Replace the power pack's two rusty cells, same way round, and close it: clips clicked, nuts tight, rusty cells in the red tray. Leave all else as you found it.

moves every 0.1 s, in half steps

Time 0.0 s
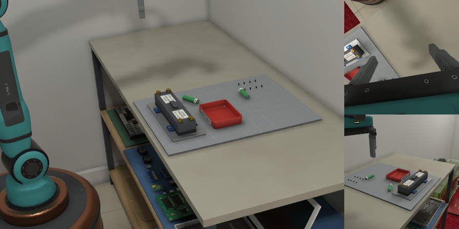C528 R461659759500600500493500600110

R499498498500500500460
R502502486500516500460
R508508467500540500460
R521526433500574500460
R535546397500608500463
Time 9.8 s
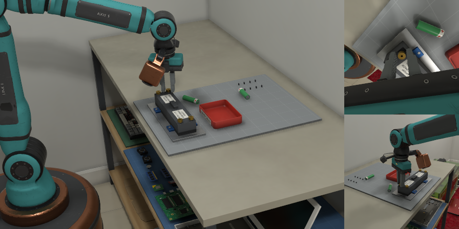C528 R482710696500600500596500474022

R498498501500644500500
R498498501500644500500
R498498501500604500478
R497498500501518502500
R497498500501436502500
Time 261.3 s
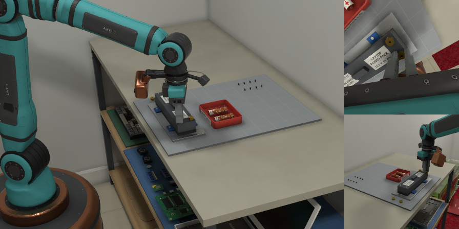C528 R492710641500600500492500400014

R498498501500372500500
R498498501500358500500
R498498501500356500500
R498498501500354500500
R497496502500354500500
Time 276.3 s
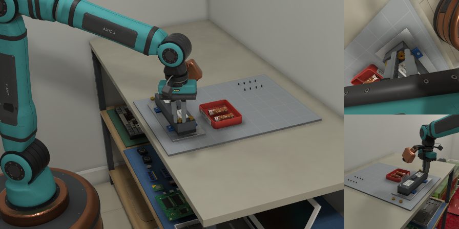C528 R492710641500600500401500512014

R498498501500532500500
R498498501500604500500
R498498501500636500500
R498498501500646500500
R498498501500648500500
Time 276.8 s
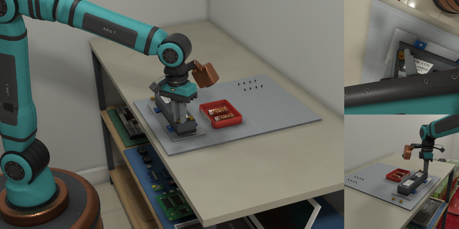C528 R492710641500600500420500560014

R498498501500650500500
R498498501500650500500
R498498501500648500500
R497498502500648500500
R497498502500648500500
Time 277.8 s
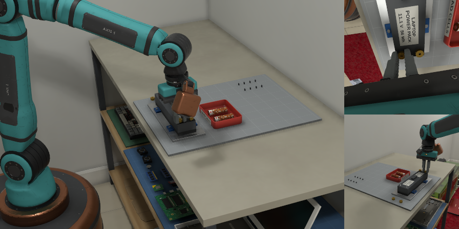C528 R492710641500600500595499531014

R497498502500648500500
R498498501500648500500
R498498501501638502500
R498498501501600502500
hold
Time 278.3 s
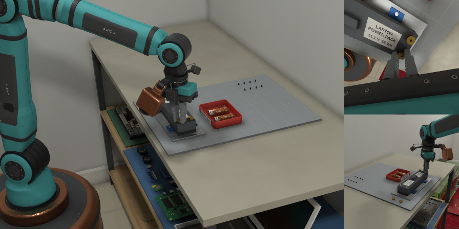C528 R492710641500600500584500446014

hold
hold
hold
R498498501500504500510
R498496501500502500509
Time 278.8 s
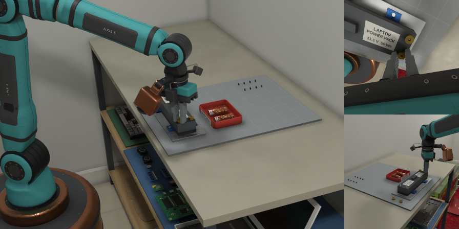C528 R492710641500600500581500442024

hold
hold
hold
R497488502500498500500
R497476502499492498500
R496466508499476498500
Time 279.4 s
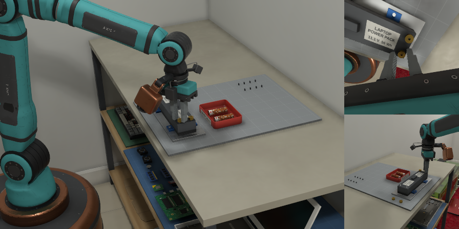C528 R492708641500600500582500443023

R491466519500454500500
R482474544500430500500
R471486577500412500500
R457492609500404500500
R448496630500400500500
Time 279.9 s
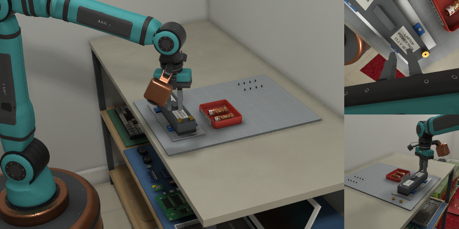C528 R488705651500600500599500485023

R443496641500400500500
R444498645500398500500
R442498647502398499500
R442498647502398499500
R442500647502398499500
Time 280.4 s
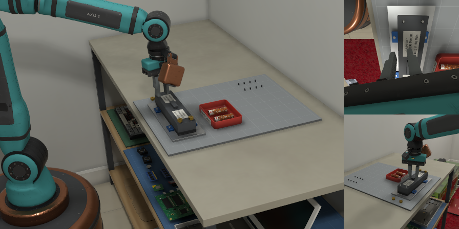C528 R477705682500600499581500559023

R442506647502400499500
R447524636503400500500
R455550616503400500500
R467570585501400502500
R480584551501404502500
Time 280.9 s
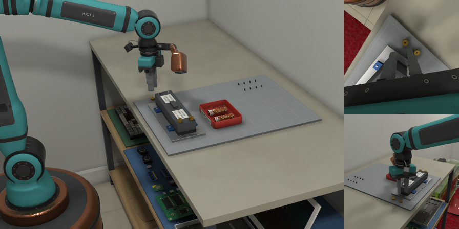C528 R468713706500600499524501597023

R489576525502420499500
R494560509502442499500
R496536501502464499500
hold
R499506498
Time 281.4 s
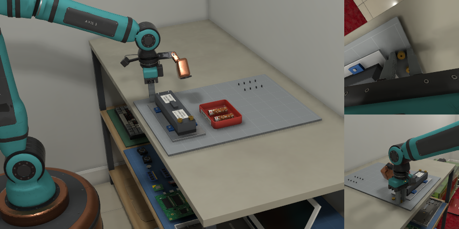C528 R467722708500600500490500599023

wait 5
R499498498
hold
hold
hold
R500498500500500500477
hold
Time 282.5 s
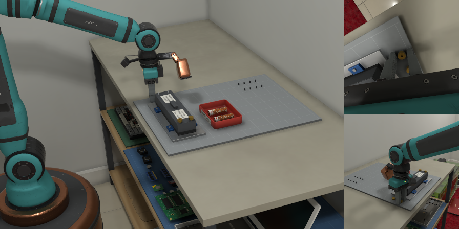C528 R467723708500600500490500599014

hold
hold
R497498500500498500500
R497496500500490500500
R497492500500476500500
R499486498500444500500
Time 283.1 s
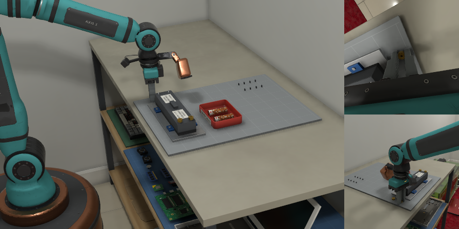C528 R467723708500600500485500599014

R499480498500410500500
R500472497500382500500
R501466494500370500500
R505458489502364499500
R507454483503364500500
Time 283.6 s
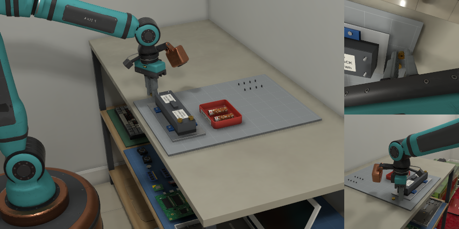C528 R468717707500600500421501562014

R510452476501362502500
R512452469500362500500
R516456464500362500500
R517462458500362500500
R520470459500362500500
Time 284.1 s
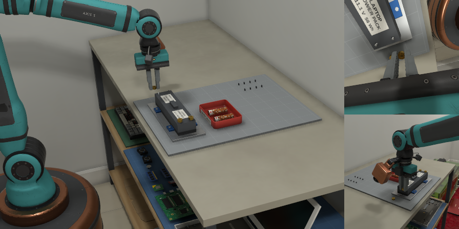C528 R470709701500600501404501471014

R518478460500362500500
R516488467498362501500
R512496472497370500500
R508502480499394498500
R505506487499424498500
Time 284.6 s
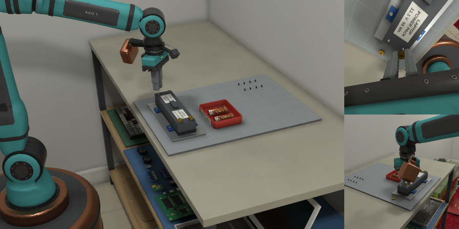C528 R474706695500600500465500406014

R501504492500458500500
hold
hold
R498498501500498500500
hold
hold
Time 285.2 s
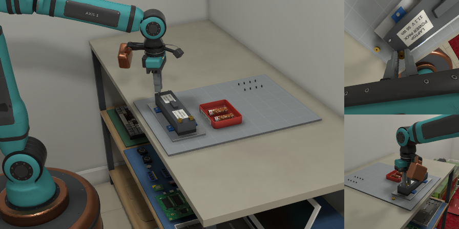C528 R474707694500600500483500401014

R497500500
R497502500
R496508501
R496512501
R497514500500528500500
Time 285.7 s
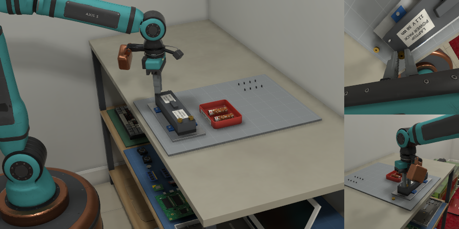C528 R474709694500600500483500401014

R497508500500570500500
R500504500500612500500
R498500501500634500500
R500500500500642500500
R500500500500644500500
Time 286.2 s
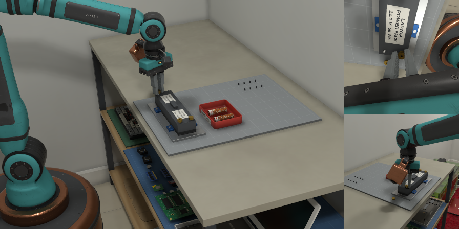C528 R474710694500600500418500442014

R500500500500646500500
R500500500500646500500
R500500500500646500500
R500500500500646500500
R500500500499646498500
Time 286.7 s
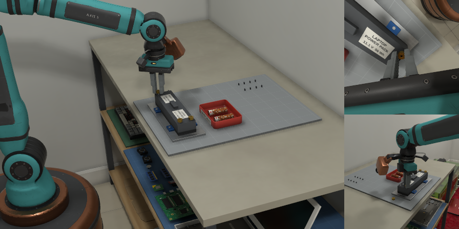C528 R474710694500600500408499539014

R499500498499646498500
R497500500499644498500
R497500500499644498500
R497500500500646500500
R498500501500646500500
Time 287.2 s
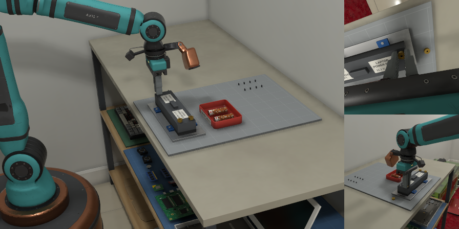C528 R474710694500600501484499599014

R498500501500646500500
R498500501498644501500
R498500501498646501500
R498500501498646501500
R498500501500646500500
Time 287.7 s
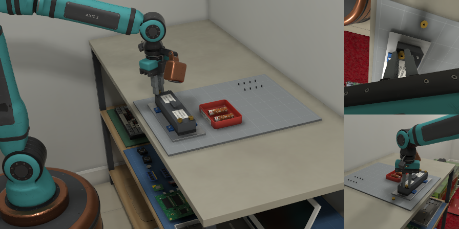C528 R474710694500600500576500565014

R498500501500644500500
R498500501500644500500
R498500501500646500500
R498500501501646502500
R498500501501646502500
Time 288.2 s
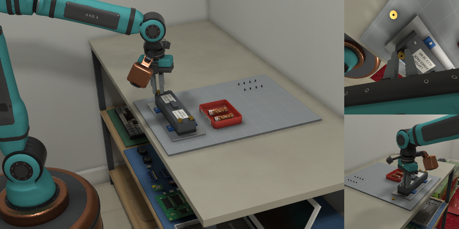C528 R474710694500600500595500470014

R498500501501644502500
R498500501500644500500
R498500501500638500500
R498500501500600500500
R498500501500558500500
